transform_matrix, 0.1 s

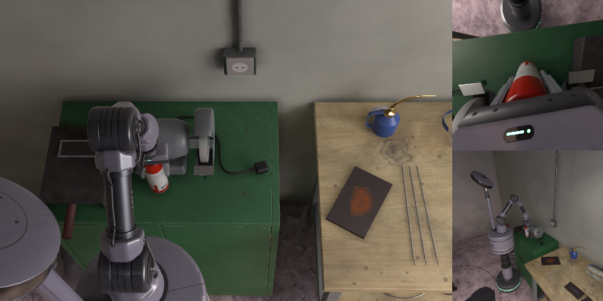R 405 -90 113, 0 0 -100, 14 99 0, 62. Camera -443 -192 1763, 47 -7 -88, -22 -98 -4
matrix: -0.990 0.140 0.000 0.405 0.140 0.990 0.003 -0.090 0.001 0.003 -1.000 0.113; gripper: 0.062

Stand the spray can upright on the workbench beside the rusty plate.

matrix: -0.990 0.140 -0.001 0.404 0.140 0.990 0.004 -0.089 0.002 0.004 -1.000 0.142; gripper: 0.052
